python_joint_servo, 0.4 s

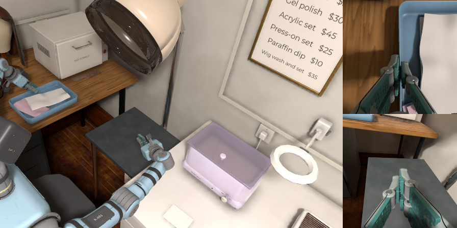R joints 60 -8 37 60 -71 95, 607 73 798, 27 88 -38, 96 -22 18, 0. L joints 50 66 44 61 -86 -40, 428 669 810, 55 0 -84, 2 -100 1, 2. Torso joints 133. Camera -64 -542 1780, 62 43 -66, 66 -74 14
right.servo_j([1.043, -0.138, 0.654, 1.049, -1.245, 1.658])
right.gripper.move(0.000)
left.servo_j([0.881, 1.154, 0.772, 1.056, -1.493, -0.698])
left.gripper.move(0.002)
torso.move(0.133)

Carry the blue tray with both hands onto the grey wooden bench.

right.servo_j([1.047, -0.138, 0.646, 1.050, -1.244, 1.655])
left.servo_j([1.402, 1.066, 0.238, 0.628, -1.446, -1.051])
left.gripper.move(0.000)
